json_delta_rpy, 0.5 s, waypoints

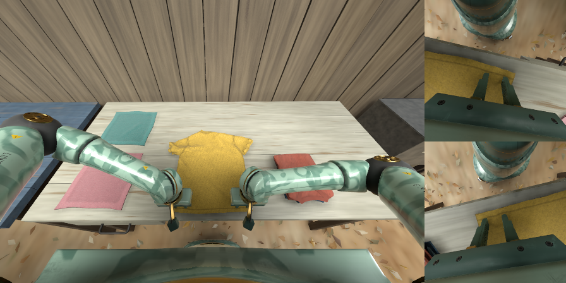R 278 -115 808, 0 2 -100, 0 100 2, 30. L 277 122 807, 1 -2 -100, 0 100 -2, 29. Base. Head 0 52. Camera 137 0 1380, 61 0 -79, 0 -100 0

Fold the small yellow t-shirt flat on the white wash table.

{"right": {"position": {"x": 2.1, "y": 8.8, "z": 39.3}, "rotation": {"roll": -0.5, "pitch": 0.0, "yaw": 1.0}}, "left": {"position": {"x": 23.9, "y": 16.6, "z": 41.3}, "rotation": {"roll": 0.4, "pitch": 0.1, "yaw": 0.1}}, "base": {"forward": 0.1, "left": -0.2, "turn_left": 0.0}}
